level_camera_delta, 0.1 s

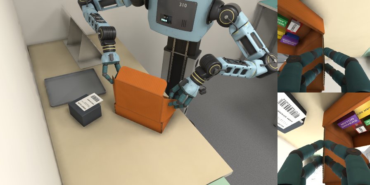R -97 671 868, 15 80 -58, 96 2 27, 0, tips 19 -5 130, 19 7 130, -19 6 130, -19 -6 130. L 169 671 719, -57 80 -17, 26 -2 -96, 0, tips 18 5 130, 19 -7 130, -19 -6 131, -19 6 130. Base. Camera 858, 2 65 76, 100 -3 0

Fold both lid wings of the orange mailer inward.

R515500491498545499500t500524485i500466476m500466473r500532476 L486501508501454502500t500476485i500533477m500536473r500468477 B500500500
